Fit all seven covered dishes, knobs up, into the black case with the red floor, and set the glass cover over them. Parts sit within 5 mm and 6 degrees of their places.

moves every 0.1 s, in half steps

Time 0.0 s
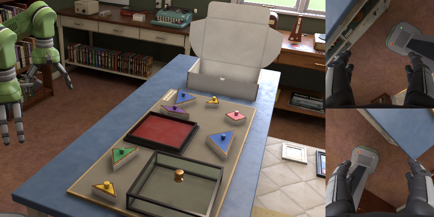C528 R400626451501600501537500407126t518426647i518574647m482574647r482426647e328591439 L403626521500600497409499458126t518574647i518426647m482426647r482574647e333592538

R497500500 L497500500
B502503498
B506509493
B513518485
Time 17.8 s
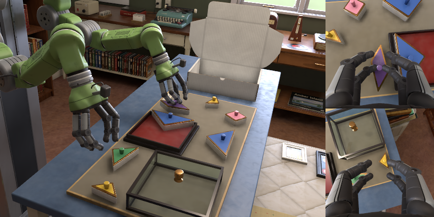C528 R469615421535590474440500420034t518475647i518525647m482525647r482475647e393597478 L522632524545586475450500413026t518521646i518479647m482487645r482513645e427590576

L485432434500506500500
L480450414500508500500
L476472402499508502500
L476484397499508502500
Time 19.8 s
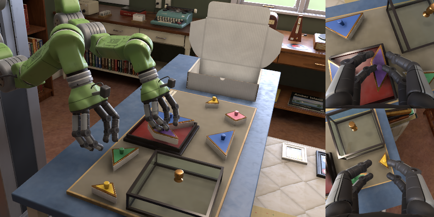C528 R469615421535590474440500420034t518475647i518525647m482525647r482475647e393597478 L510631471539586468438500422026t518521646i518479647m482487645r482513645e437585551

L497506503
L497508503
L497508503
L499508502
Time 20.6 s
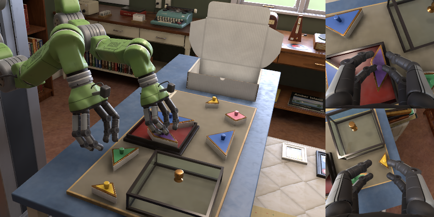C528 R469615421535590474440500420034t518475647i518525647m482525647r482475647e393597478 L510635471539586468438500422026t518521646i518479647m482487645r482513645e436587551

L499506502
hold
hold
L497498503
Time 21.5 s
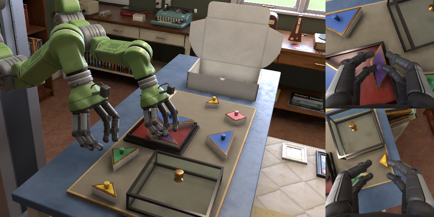C528 R469615421535590474440500420034t518475647i518525647m482525647r482475647e393597478 L510636471539586468438500422026t518521646i518479647m482486646r482514645e436587551

Lt500503500i500497500m500498500r500502500
L499498504t500504500i500496500m500498500r500502500
L500492506t500503500i500496500m500496500r500504500
L509474511500496500500t500501500i500498500m500497500r500503500
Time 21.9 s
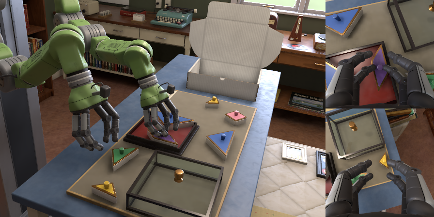C528 R469615421535590474440500420034t518475647i518525647m482525647r482475647e393597478 L510635472539586468438500422034t518525646i518475647m482483646r482517646e436587551

L526456519502492501500t500499500
L552460537502486501500t500499500m500497500r500503500
L576478555500478503500m500494500r500505500
L590494564500474503500m500494501r500506501
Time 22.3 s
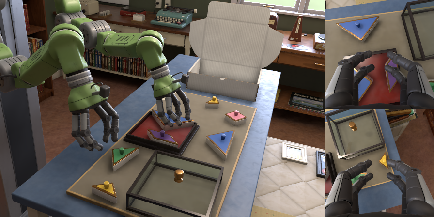C528 R468615421535590474440500420034t518475647i518525647m482525647r482475647e393597478 L523629480542587474448499415033t518524646i518475647m482479646r482521646e441583551

L593496567502474501500t500501500
L588500566501476498500
L588498566501474498500
L587498565501474498500m500499500r500501500
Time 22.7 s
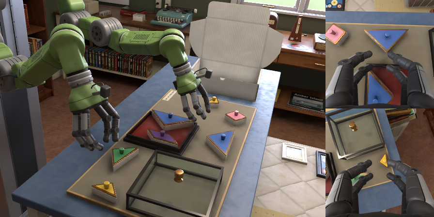C528 R469615421535590474440500420034t518475647i518525647m482525647r482475647e393597478 L542629493545588482464500407034t518525646i518475647m482476647r482524646e451580552

L590496564500474497500
L588498566500474497500
L588498566500474497500
Re501498498 L587498565500474494500e558480503
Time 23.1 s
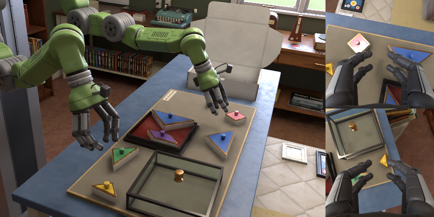C528 R469615421535590474440500420034t518475647i518525647m482525647r482475647e393597478 L559629505548587490480500402034t518525646i518475647m482475647r482525647e463575552

L585498563500476494500
L582500561500476494500
L578502557500478494500
L556516543500484494500
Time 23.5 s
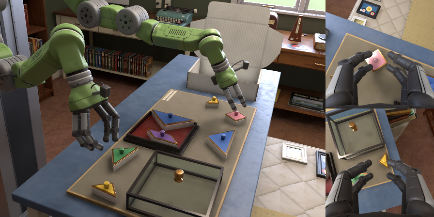C528 R469615421535590474440500420034t518475647i518525647m482525647r482475647e392596478 L578630519552585499498500400034t518525646i518475647m482475647r482525647e475569553

L533522526498490496500
L512516513
hold
hold
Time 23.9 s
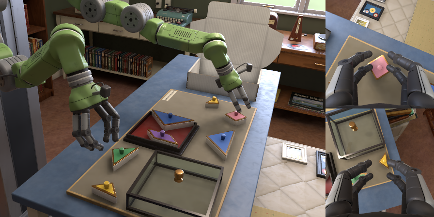C528 R469615421535590474440500420034t518475647i518525647m482525647r482475647e392596478 L582633521553585500501500400034t518525646i518475647m482475647r482525647e479566553

L494498500
hold
hold
hold
hold
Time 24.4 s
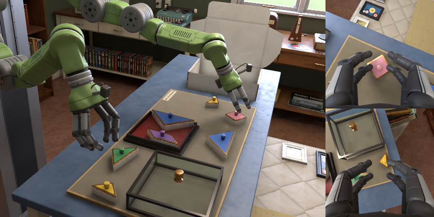C528 R469615421535590474440500420034t518475647i518525647m482525647r482475647e392596478 L582633521553585500501500400034t518525646i518475647m482475647r482525647e479566553

L493496502
L492494503
hold
hold
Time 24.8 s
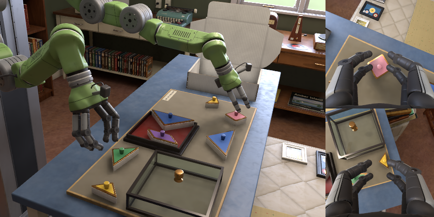C528 R469615421535590474440500420034t518475647i518525647m482525647r482475647e392596478 L581633521553585500501500400034t518525646i518475647m482475647r482525647e478567553

hold
Re497490503 L496512502t500498500i500503500m500503500r500497500
L496526502t500492500i500509500m500508500r500492500
L496528502t500489500i500512500m500511500r500488500
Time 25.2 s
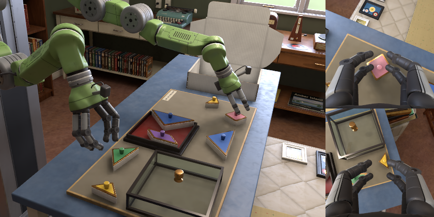C528 R469615421535590474440500420034t518475647i518525647m482525647r482475647e392595479 L581637521553585500501500400025t518521646i518480647m482479647r482521647e479566553

L495522503t500498500i500504499m500504499r500496499
L495512503t500489496i500518493m500518493r500482493
Lt500497500i500503500m500503500r500497500
Lt500492498i500511497m500510497r500490497
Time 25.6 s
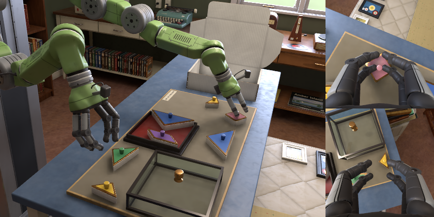C528 R469615421535590474440500420034t518475647i518525647m482525647r482475647e392595479 L581639521553585500501500400005t518512645i518491644m482486646r482514646e480567553

Lt500487494i500519490m500524488r500476488
L495498503t500478487i500531479m500535478r500465478
Lt500485491i500521486m500530482r500470482
Lt500493496i500511494m500521490r500479490
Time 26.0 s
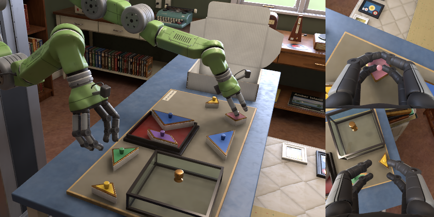C528 R469615421535590474440500420034t518475647i518525647m482525647r482475647e392595479 L581639521553585500501500400000t518507643i518497641m482488645r482512645e480567553

Lt500514504i500486505m500515493r500485493
hold
Li500486505
Li500489502
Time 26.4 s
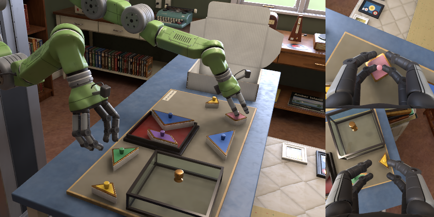C528 R469615421535590474440500420034t518475647i518525647m482525647r482475647e392595479 L581639521553585500501500400020t518521646i518484646m482487645r482512645e480567553

hold
hold
hold
hold
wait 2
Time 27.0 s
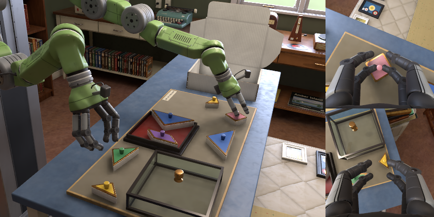C528 R469615421535590474440500420034t518475647i518525647m482525647r482475647e392595479 L581639521553585500501500400026t518521647i518479646m482487645r482512645e480567553

L495478503e493518502
L490458502
L479438497500502497500
L460430492
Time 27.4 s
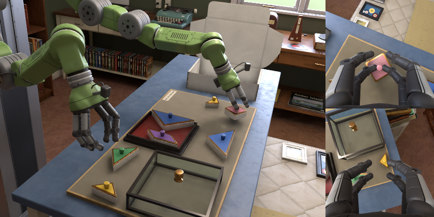C528 R469615421535590474440500420034t518475647i518525647m482525647r482475647e392595479 L579631520554584500500500400026t518521647i518479646m482487645r482512645e476572554

L438436483500504500500
L419450477500504500500
L407470473502506501500
L404484470502506501500
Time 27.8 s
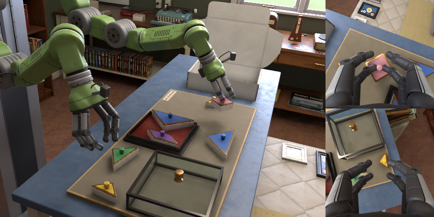C528 R469615421535590474440500420034t518475647i518525647m482525647r482475647e392595479 L563622515554584498496500400026t518521647i518479646m482487645r482512645e464582555

L403494469502506501500
L403500469500506500500
L403500469500504500500
L404500470502504501500
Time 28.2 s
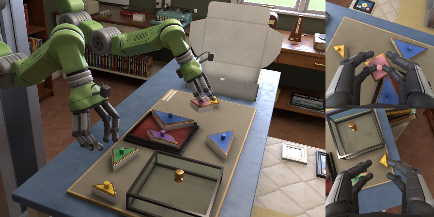C528 R469615421535590474440500420034t518475647i518525647m482525647r482475647e392595479 L543621509554584496493500400026t518521647i518479646m482487645r482512645e451590555

L403500469502506501500
L403500469502506501500
L403500469500506500500
L404502470499506502500
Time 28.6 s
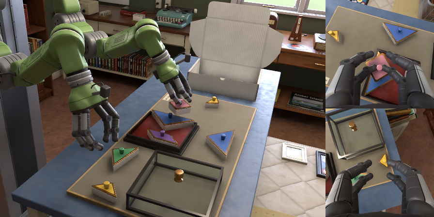C528 R469615421535590474440500420034t518475647i518525647m482525647r482475647e392595479 L523621502554584493488500401026t518521647i518479646m482487645r482512645e439595557

L404506470
L409508471502504501500
L420512476502506501500
L435518481
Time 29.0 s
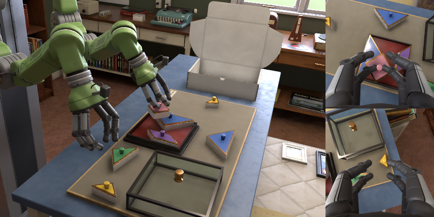C528 R469615421535590474440500420034t518475647i518525647m482525647r482475647e392595479 L505623496553584492484500401026t518521647i518479646m482487645r482512645e429598559

L458524487
L478526494
L493516499
L496506502
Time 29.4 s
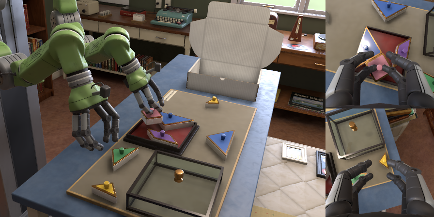C528 R469615421535590474440500420034t518475647i518525647m482525647r482475647e392595479 L501628495553584492484500401026t518521647i518479646m482487645r482512645e426601560

hold
hold
hold
hold
L502498501
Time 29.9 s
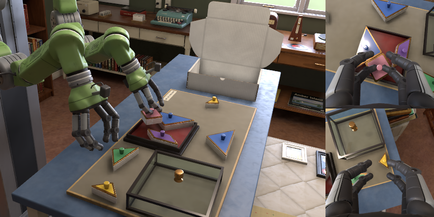C528 R469615421535590474440500420034t518475647i518525647m482525647r482475647e392595479 L501628495553584492484500401026t518521647i518479646m482487645r482512645e426601560

L503500503
hold
hold
hold
L499498502
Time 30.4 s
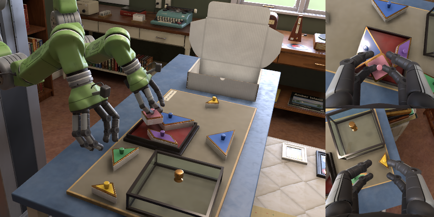C528 R469615421535590474440500420034t518475647i518525647m482525647r482475647e392595479 L502628495553584492484500401026t518521647i518479646m482487645r482512645e426601560

L500498500498502499500
L503502500
L502506501
L499508502
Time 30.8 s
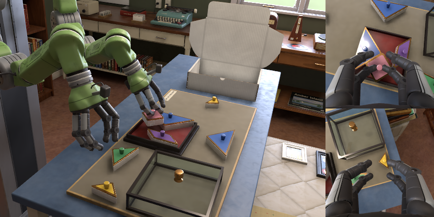C528 R469615421535590474440500420034t518475647i518525647m482525647r482475647e392595479 L502629494553584491484500401026t518521647i518479646m482487645r482512645e426601560

L497508503
L497508503
L499508502
L499508502
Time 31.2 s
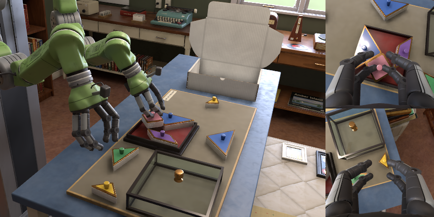C528 R469615421535590474440500420034t518475647i518525647m482525647r482475647e392595479 L502631494553584491483500401026t518521647i518479646m482487645r482512645e426602560

L497508503
L497510503
L499510502
L499508502
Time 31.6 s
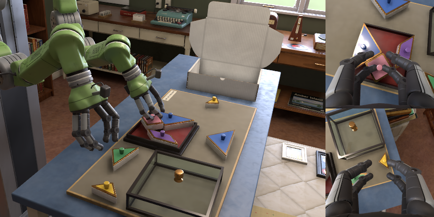C528 R469615421535590474440500420034t518475647i518525647m482525647r482475647e392595479 L502634494553584491484500401026t518521647i518479646m482487645r482512645e426603560

L499508502
L497508503
L499508504
L500506503
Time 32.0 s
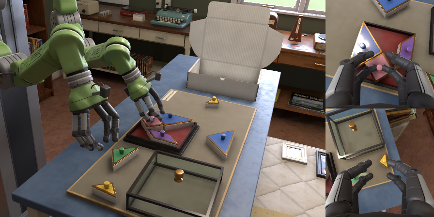C528 R469615421535590474440500420034t518475647i518525647m482525647r482475647e392595479 L502636494553584491483500401026t518521647i518479646m482487645r482512645e425604561

hold
hold
L497498503
hold
Lm500508497r500492497
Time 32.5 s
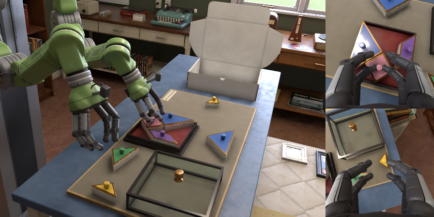C528 R469615421535590474440500420034t518475647i518525647m482525647r482475647e392595479 L502636494553584491483500401026t518521647i518479646m482487645r482513645e425604561

L499500502m500501500r500499500
Lt500501500i500499500m500499500r500501500
Lt500502500i500498500m500499500r500501500
Lt500503500i500497500m500498500r500502500
L499496502t500504500i500496500m500498500r500502500
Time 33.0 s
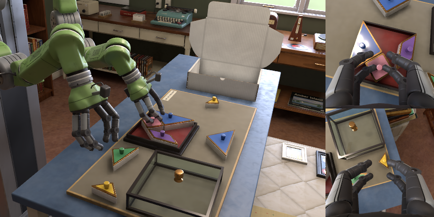C528 R469615421535590474440500420034t518475647i518525647m482525647r482475647e392595479 L502636494553584491483500401030t518523647i518478646m482485646r482515646e425604561

L505484507m500496500r500504500
L514466517t500501500i500499500m500494500r500506500
L534462534m500493501r500507501
L556470554r500506501
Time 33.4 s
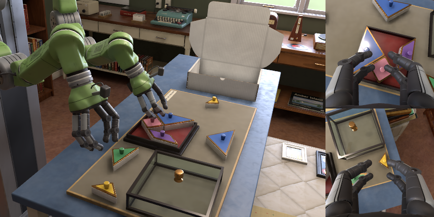C528 R469615421535590474440500420034t518475647i518525647m482525647r482475647e392595479 L505631497553584491483499401035t518526647i518475646m482480646r482520646e427602561

L573482568502500501500m500496501
L579490574500500503500
L581494575m500498500
L579496574r500501500
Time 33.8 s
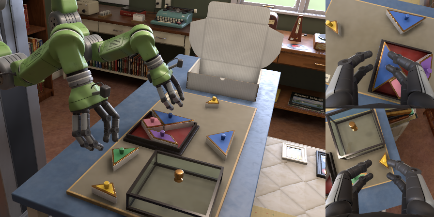C528 R469615421535590474440500420034t518475647i518525647m482525647r482475647e392595479 L522629512552585491483499401034t518525647i518475646m482476647r482524647e433601565

L576498574
L576500574502500501500
L576498574
L578498572
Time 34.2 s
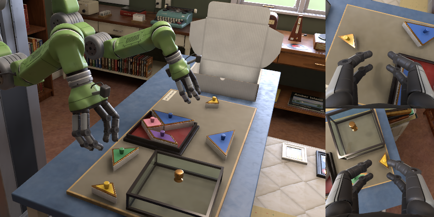C528 R469615421535590474440500420034t518475647i518525647m482525647r482475647e392595479 L538629526551586491483500401034t518525647i518475646m482475646r482525647e442599568

L579500574500498500500
L579500574
L575502573500500500500
L569504567
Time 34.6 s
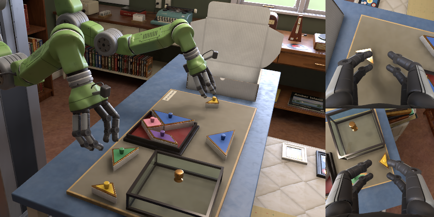C528 R469615421535590474440500420034t518475647i518525647m482525647r482475647e392595479 L555629541550586491484499401034t518525647i518475646m482475646r482525647e452595571

L558510555
L540518540
L520518520
L505508507500500500500
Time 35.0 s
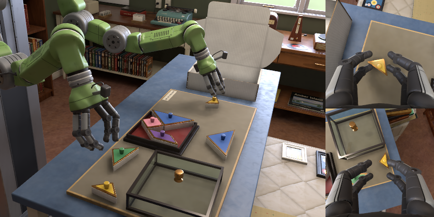C528 R469615421535590474440500420034t518475647i518525647m482525647r482475647e392595479 L564633550550586491483499401034t518525647i518475646m482475646r482525647e459593574

L499500502
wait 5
L497498500
hold
hold
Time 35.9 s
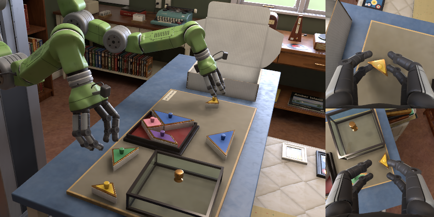C528 R469615421535590474440500420034t518475647i518525647m482525647r482475647e392595479 L564633550550586491483499401034t518525647i518475646m482475646r482525647e459593574

L498512499t500494500i500505500m500505500r500494500e498492499
L498526499t500489500i500511500m500511500r500489500e497496500
L496530499t500497499i500504499m500504499r500495499e497504500
L496526499t500488495i500518493m500519493r500482493e497510497
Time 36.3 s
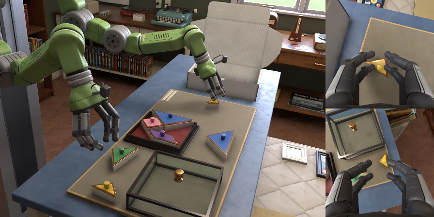C528 R469615421535590474440500420034t518475647i518525647m482525647r482475647e392594479 L564637550550586491484499401019t518518647i518482646m482482646r482517647e458593574

L498512499501500498500t500496500i500503500m500503500r500497500e501506498
Lt500498502r500498502
Lt500501502i500497503m500495502r500505502
Lt500494497i500510496m500512495r500489495
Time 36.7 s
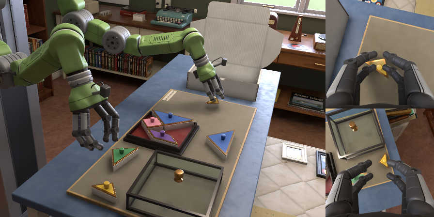C528 R469615421535590474440500420034t518475647i518525647m482525647r482475647e392595479 L564639549550586492484500401012t518514647i518486646m482484646r482515647e458594574

Lt500481490i500527486m500529486r500472485
Lt500498498i500510495m500510498r500492500
Lt500514503i500486504m500515493r500485493
Li500486504m500515493
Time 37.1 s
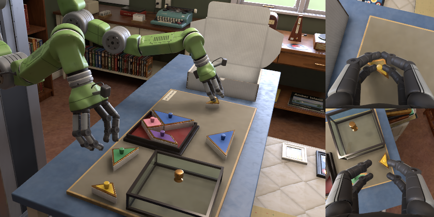C528 R469615421535590474440500420034t518475647i518525647m482525647r482475647e392595479 L564639549550586492484500401001t518511644i518495642m482487646r482513646e458594574

Li500486504
Li500491502r500485493
hold
hold
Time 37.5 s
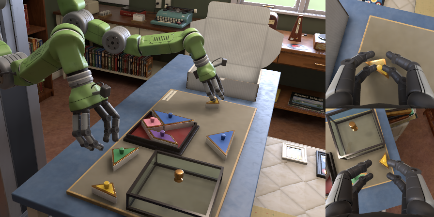C528 R469615421535590474440500420034t518475647i518525647m482525647r482475647e392595479 L564639549550586492484500401025t518521646i518480646m482487645r482513645e458594574

hold
hold
hold
L497480500
L493458499500498500500
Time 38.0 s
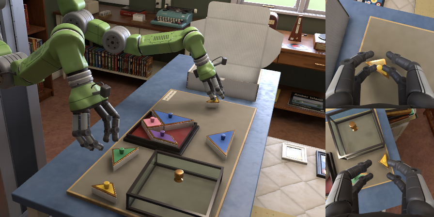C528 R469615421535590474440500420034t518475647i518525647m482525647r482475647e392595479 L564637549550586492484500401027t518521646i518479647m482487645r482513645e458594574

L478440489500496500500
L460436476500494500500
L441444462500490500500
L424462453502488501500
